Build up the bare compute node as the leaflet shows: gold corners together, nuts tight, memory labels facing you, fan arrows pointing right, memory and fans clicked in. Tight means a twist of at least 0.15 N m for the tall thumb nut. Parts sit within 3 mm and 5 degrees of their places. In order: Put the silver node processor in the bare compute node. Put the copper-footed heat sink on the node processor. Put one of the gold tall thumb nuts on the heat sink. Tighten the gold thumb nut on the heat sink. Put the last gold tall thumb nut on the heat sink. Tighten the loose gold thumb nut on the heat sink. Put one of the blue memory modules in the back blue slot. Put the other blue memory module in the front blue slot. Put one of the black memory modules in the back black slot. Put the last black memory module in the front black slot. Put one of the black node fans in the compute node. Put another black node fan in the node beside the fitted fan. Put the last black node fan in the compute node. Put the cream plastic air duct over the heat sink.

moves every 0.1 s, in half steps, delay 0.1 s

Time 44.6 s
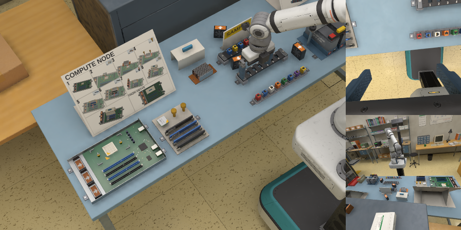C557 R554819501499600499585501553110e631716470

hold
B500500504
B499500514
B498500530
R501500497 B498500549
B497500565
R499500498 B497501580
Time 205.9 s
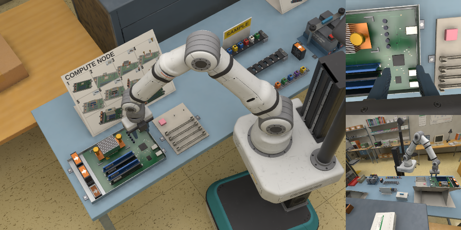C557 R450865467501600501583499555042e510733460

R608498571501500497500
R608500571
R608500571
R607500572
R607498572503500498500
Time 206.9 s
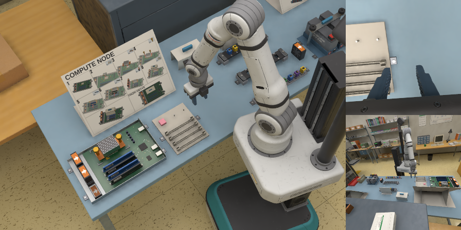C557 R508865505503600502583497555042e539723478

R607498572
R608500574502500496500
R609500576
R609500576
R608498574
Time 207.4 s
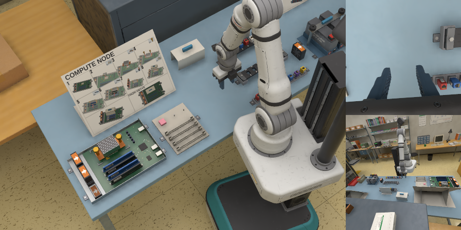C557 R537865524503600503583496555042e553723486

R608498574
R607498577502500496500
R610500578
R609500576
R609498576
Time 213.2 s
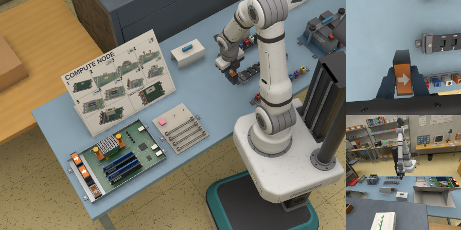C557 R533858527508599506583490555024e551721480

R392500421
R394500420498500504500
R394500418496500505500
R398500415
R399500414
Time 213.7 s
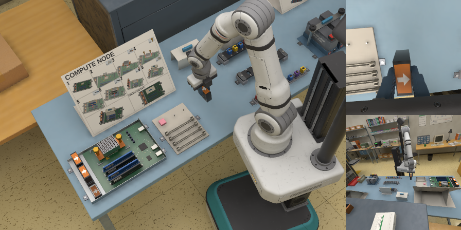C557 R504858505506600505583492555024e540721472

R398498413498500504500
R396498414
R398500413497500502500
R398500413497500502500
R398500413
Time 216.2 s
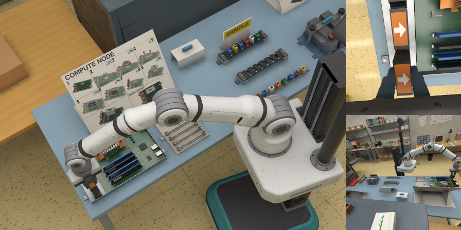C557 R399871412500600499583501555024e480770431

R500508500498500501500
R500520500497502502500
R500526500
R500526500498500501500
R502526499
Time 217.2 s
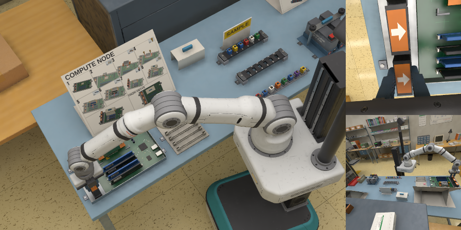C557 R399879412499600498584502555024e478774431

R502512499
R502504499
R502498499
R502492499
R502490499
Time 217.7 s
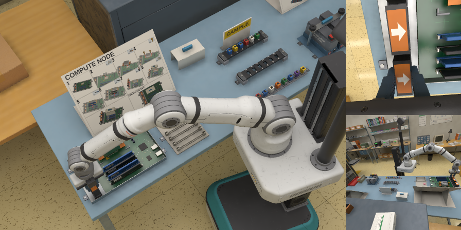C557 R399879412499600498584502555024e478773431

hold
hold
R502490499498500501511
hold
hold
hold
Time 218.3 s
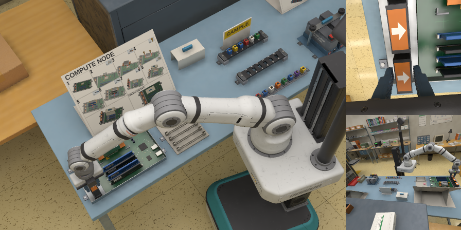C557 R399877412498600497584503555035e479772431

R498490501
R501468502
R510452513500498500495
R526450531502492499500
R546460554502484499500
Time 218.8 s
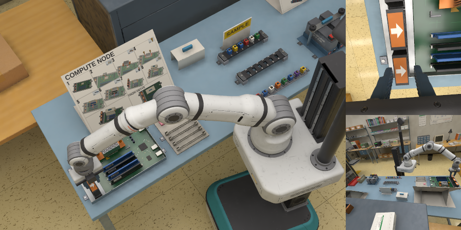C557 R400871414498600497583503556035e480768432

R566476579499478498500
R580490594499474498500
R584494601502472499500
R585494598502472499500
R585492598501472497500
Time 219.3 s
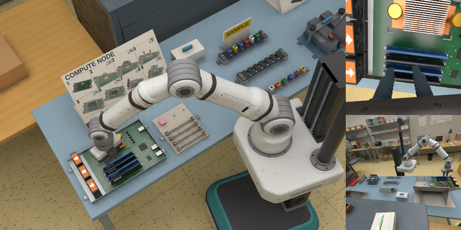C557 R419866436499600498568502573030e491750443

R586494600501472497500
R584494601502474499500
R583494599502474499500
R583494599502472499500
R583494599502472499500
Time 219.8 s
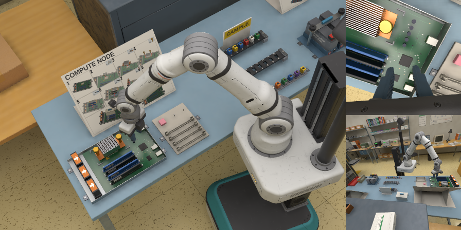C557 R444864466500600498546502589030e506736459

R585494598502472499500
R585494598502472499500
R583494599502472499500
R581494600502472499500
R581494600502472499500
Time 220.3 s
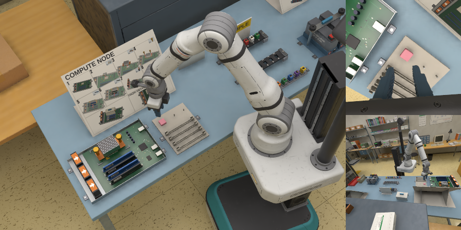C557 R466862492500600499521501598030e519730471

R583494599502474499500
R584494601502474499500
R581494603502472499500
R579494604502472499500
R576494606502472499500
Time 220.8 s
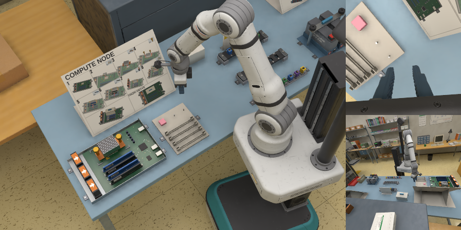C557 R488861519500600499496501600030e531727483

R569492610502472499500
R553494615502472499500
R528494624502472499500
R501494629502472499500
R477492630502472499500
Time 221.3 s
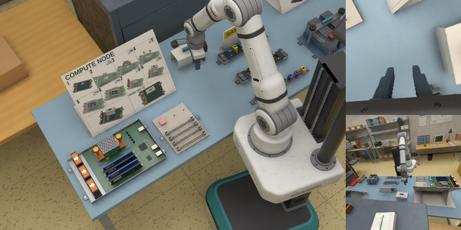C557 R500859546499600499472500596030e536730494

R463494622502474499500
R456496615502474499500
R460504591500480500500
R474518556501488502500
R487522525
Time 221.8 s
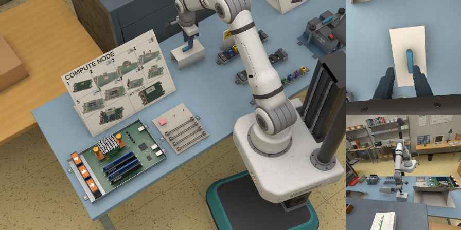C557 R490860576500600499451500587030e530746512

R495512508503498501500
hold
hold
hold
R500520500
R500540500
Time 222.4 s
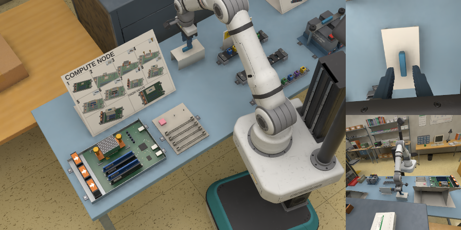C557 R490862577499600500450499587030e529747514

R500548500
R498540501500498500500
R500524500
R500508500500500500500
hold
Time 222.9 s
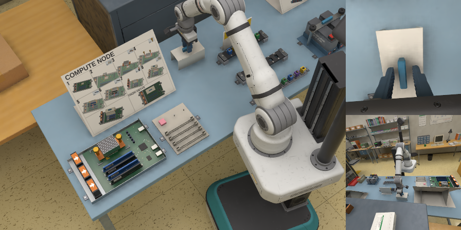C557 R490871577499600500450500586030e527752517

R500498500500500500470
R500500500
hold
hold
hold
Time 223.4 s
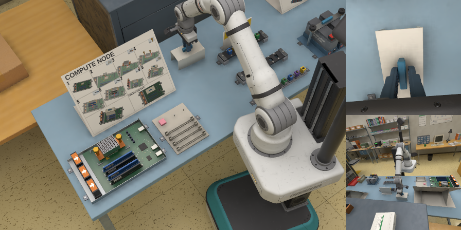C557 R490871577500600500450500586012e527752517

hold
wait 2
R500478500
R500454500
R500434500
R502426496
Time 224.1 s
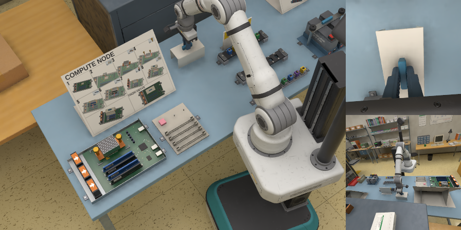C557 R490865577499600500450500586011e529748514

R506426487
R514434470
R528458435
R539480400
R539492381
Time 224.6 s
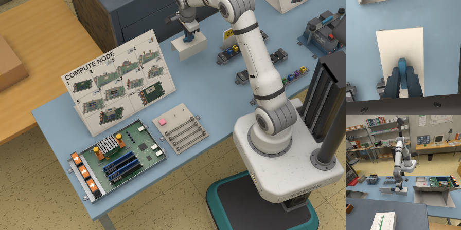C557 R494850567499600500450499586011e536734501

R532494378497498499500
R520494388497498499500
R506496404
R499496434
R494498461500498500500
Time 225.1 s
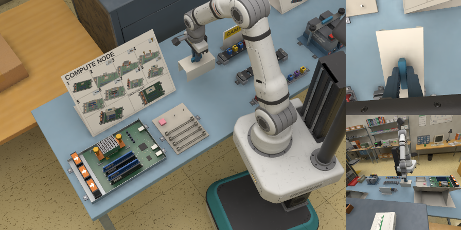C557 R500848540499600500449500586011e541725486

R484498463
R469498451
R441498433
R416498423
R402498420498498501500
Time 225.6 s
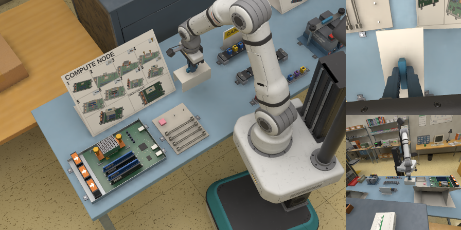C557 R493848526500600500448499586011e539723479

R399498417
R399500417498498501500
R399500417
R397498418498498501500
R397498418
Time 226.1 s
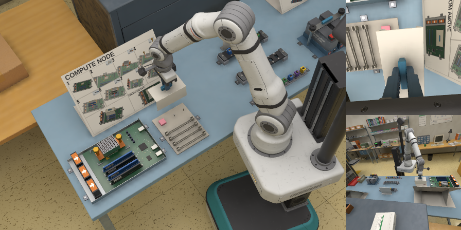C557 R467848504500600500447500585011e527726472

R399498417
R399498417500498500500
R397498418
R397498418
R397500418
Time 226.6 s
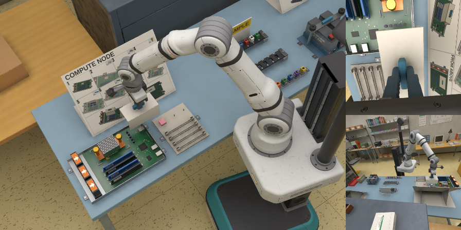C557 R440847482501600500446500584011e512733464

R400500419499498503500
R401502421
R408510425
R438540449
R468566475
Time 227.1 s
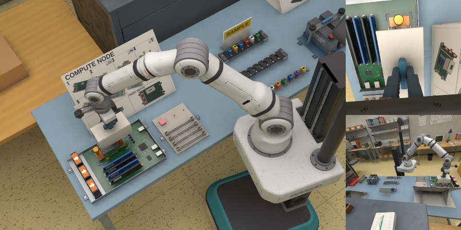C557 R412849458500600500445500584011e493748454

R489568493498500501500
R497552499
R501526502
R501508502
hold
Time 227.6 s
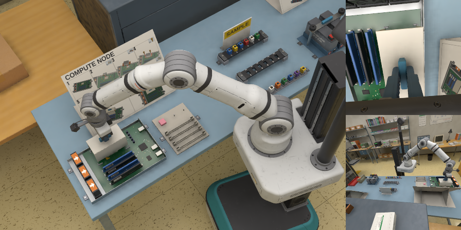C557 R409862457500600499445501584011e488754454

hold
R502510499
R502520499
R500522500
R500518500
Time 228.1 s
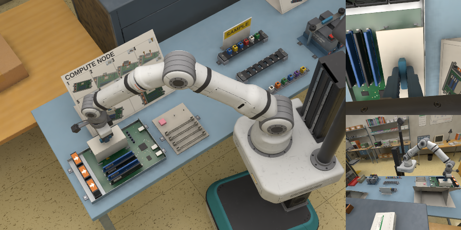C557 R410865457500600499445501584011e487755454

R500514500
R500512500
R500508500
R500502500
hold
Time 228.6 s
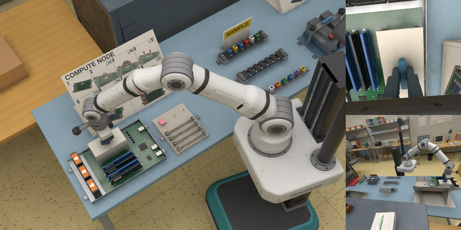C557 R409868457500600499445501584011e486757454

hold
R500502500500500500513
hold
hold
hold
R500488500
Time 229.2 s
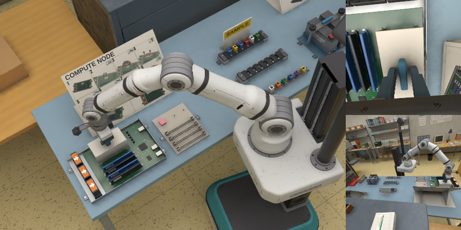C557 R409869457500600499445501584024e486757454

R500472500
R500450500500500500536
R502432499
R502420499
R500410500
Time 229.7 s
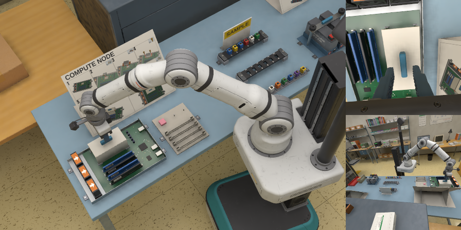C557 R409855456500600499445501584040e491750454

R498418501
R500438500
R500466500
R500486500
hold
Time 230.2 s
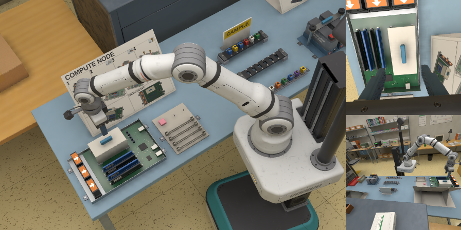C557 R409841456500600499445501583060e495746454

hold
R500500500
hold
hold
hold
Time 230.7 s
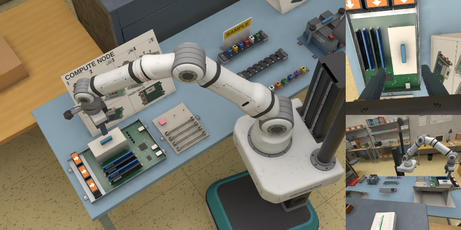C557 R409841456500600499445501583060e495746454

hold
hold
hold
hold
hold
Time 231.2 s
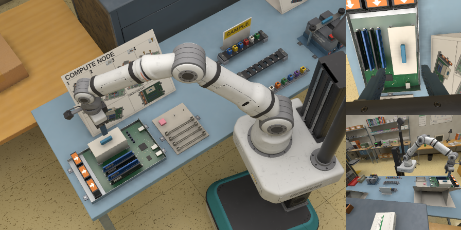C557 R409841456500600499445501583060e495746454

done
